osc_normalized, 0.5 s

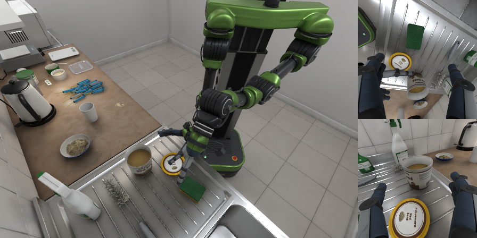R 546 -437 147, 36 -89 -28, -93 -37 0, 126, tips 0 -75 145, 12 74 146, -12 74 146. L 659 -340 223, 13 -11 -98, 87 -46 17, 126, tips 0 75 145, 12 -74 146, -12 -74 146. Camera 941 -386 765, -67 0 -74, -4 100 3

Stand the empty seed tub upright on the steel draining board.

done
